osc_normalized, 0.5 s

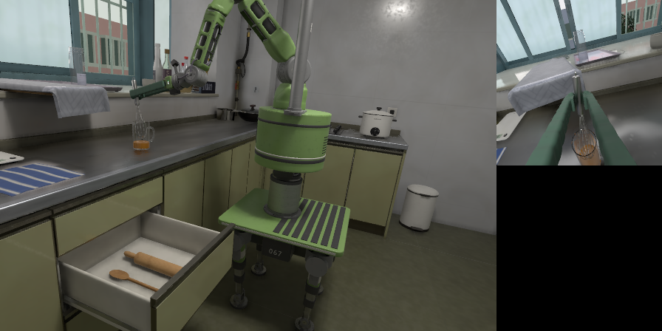R 713 295 656, 95 3 -31, 0 -100 -9, 19. Camera -270 1359 739, 35 -90 -27, -92 -38 8

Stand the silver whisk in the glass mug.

[-0.001, 0.004, -0.206, 0.000, 0.000, 0.000, 1.00]
